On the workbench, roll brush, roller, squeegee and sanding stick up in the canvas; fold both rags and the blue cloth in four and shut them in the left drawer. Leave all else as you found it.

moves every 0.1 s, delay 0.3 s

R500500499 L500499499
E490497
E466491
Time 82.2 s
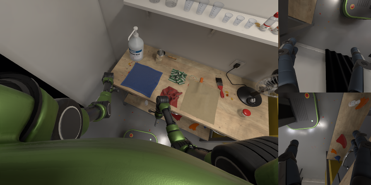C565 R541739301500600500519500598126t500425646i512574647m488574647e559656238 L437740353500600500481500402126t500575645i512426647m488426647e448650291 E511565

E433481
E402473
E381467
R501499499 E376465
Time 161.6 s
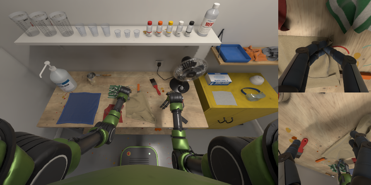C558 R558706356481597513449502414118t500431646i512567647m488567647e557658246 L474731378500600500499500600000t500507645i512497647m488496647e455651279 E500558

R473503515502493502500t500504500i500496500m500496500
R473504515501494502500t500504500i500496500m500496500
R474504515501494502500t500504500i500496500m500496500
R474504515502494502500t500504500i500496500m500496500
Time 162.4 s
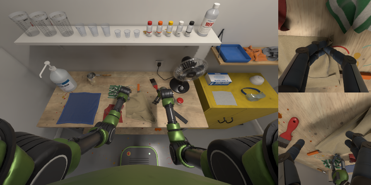C558 R540709367475596514462503407098t500441646i512557647m488557647e556658256 L474731378500600500499500600000t500507645i512497647m488496647e455651279 E500558

R473505513502493502500t500504500i500496500m500496500
R473505513502493502500i500496500m500496500
R473505513501494502500t500504500i500496500m500496500
R473505514501495501500t500504500i500496500m500496500
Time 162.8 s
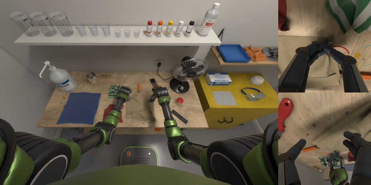C558 R530711372472595514470505405089t500446646i512552647m488553647e555657262 L474731377500600500499500600000t500507645i512497647m488496647e455651279 E500558

R473505514501496501500t500504500i500496500m500496500
R473504513502497501500t500504500i500495500m500496500
R473504512502497501500t500504500i500495500m500496500
R473504512501497501500t500504500i500495500m500495500
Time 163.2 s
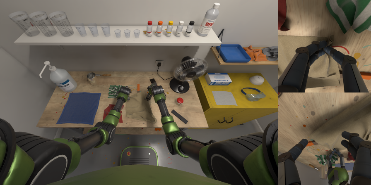C558 R521713377469594513476505403080t500450646i512548647m488548647e552655268 L474731377500600500499500600000t500507645i512497647m488496647e455651279 E500558

R472504513501497501500t500504500i500495500m500495500
R472504513501497500500t500504500i500495500m500495500
R472505512501497500500t500504500i500495500m500495500
R474507512501497500500t500504500i500495500m500495500
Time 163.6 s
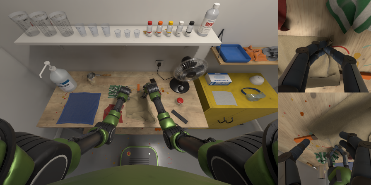C558 R511715382468594513480507402070t500455646i512542647m488543647e549653274 L474731377500600500499500600000t500507645i512497647m488496647e455651279 E500558

R475511511502496501500t500505500i500495500m500495500
R478514510502495501500t500505500i500495500m500495500
R485517506t500505500i500495500m500495500
R493518502t500505500i500495500m500495500
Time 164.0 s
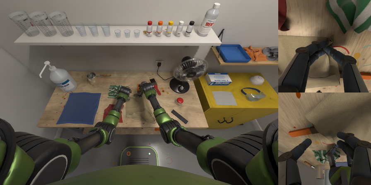C558 R501717386467594513484508402060t500459646i512537647m488537647e545650281 L474731377500600500499500600000t500507645i512497647m488496647e455651279 E500558

R499517499t500505500i500495500m500495500
R501513499t500506500i500494500m500494500
R501507499t500506500i500494500m500494500
Rt500506500i500494500m500494500
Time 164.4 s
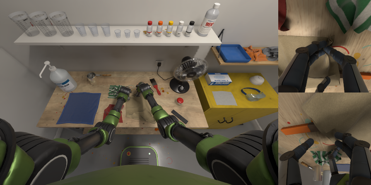C558 R497724388466593512488509401048t500465646i512531647m488532647e542647286 L474731377500600500499500600000t500507645i512497647m488496647e455651279 E500558

Rt500506500i500494500m500494500
R500500499t500506500i500494500m500494500
Rt500506500i500494500m500494500
Rt500506500i500494500m500494500
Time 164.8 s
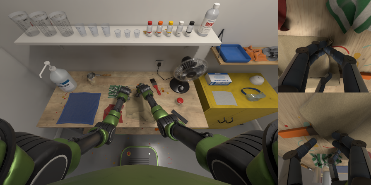C558 R497726388466593513487509401034t500473646i512524647m488525647e542647287 L474731377500600500499500600000t500507645i512497647m488496647e455651279 E500558

Rt500506500i500494500m500494500
Rt500506500i500494500m500494500
R500500499t500506500i500494500m500494500
R500501499t500506500i500494500m500494500
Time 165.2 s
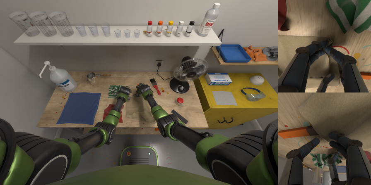C558 R497726388466593513487509401020t500480646i512517647m488518647e542646287 L474731377500600500499500600000t500507645i512497647m488496647e455651279 E500558

Rt500506500i500494500m500494500
Rt500506499i500494499m500494499
Rt500506499i500494499m500494499
Rt500506500i500494500m500494500
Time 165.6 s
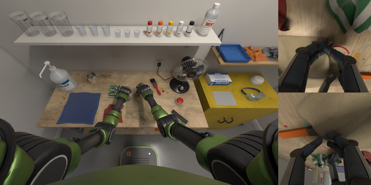C558 R497727388466593513487509401006t500487646i512510647m488511647e542646287 L474731377500600500499500600000t500507645i512497647m488496647e455651279 E500558

Rt500505500i500495500m500495500
Rt500505500i500495500m500495500
Rt500505498i500496498m500496498
Rt500515492i500488494m500488494
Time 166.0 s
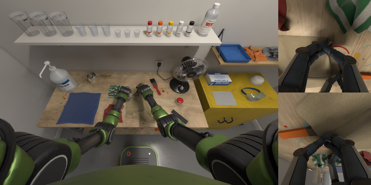C558 R497727388466593513487509401000t500494646i512504647m488505647e542646287 L474731377500600500499500600000t500507645i512497647m488496647e455651279 E500558

R501499499t500525484i500479488m500480489
Rt500531478i500474484m500474485
Rm500475485
Rt500526481m500478486
Rt500520485i500482489m500483489
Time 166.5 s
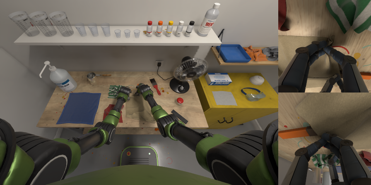C558 R497727388466593513487509401000t500498645i512501646m488502646e542646287 L474731377500600500499500600000t500507645i512497647m488496647e455651279 E500558

Ri500485491
Rt500517487
Rt500487507i500512505m500512505
R500500500t500487506
hold
R500501499t500489504i500509504m500509504
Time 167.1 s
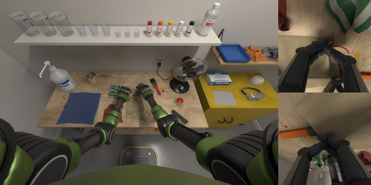C558 R497727388466593513487509401000t500508639i512492642m488492642e542646287 L474731377500600500499500600000t500507645i512497647m488496647e455651279 E500558

hold
R500500499t500505498i500495499m500496499
Rt500515490i500487493m500488493
Rt500520485i500483489m500483489
